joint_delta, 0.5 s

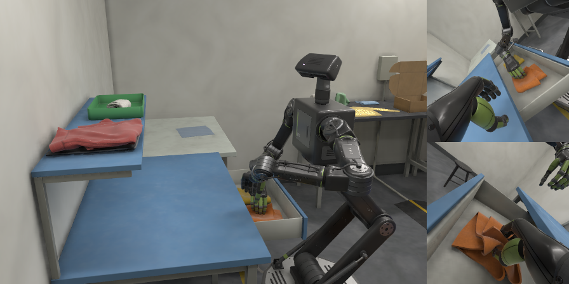R joints 13 29 -54 116 -132 53 154, 285 30 720, 3 21 -98, 17 96 21, 9, tips 16 39 123, 21 62 125, 4 64 125, -12 61 122, -27 62 109. L joints 51 75 -53 110 122 -67 -72, 383 250 916, 10 -18 -98, 5 98 -18, 46, tips 15 -16 124, 21 -78 125, 4 -77 126, -13 -78 121, -28 -80 110. Torso joints 378. Base. Camera 725 1529 1574, -13 -94 -31, -99 15 -1

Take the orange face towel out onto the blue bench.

R502496499505490512510491t501514495i500491497m500494498r500497500l500498500 Lt500500500i500501500m500500500r500501500l500501500 B500500500
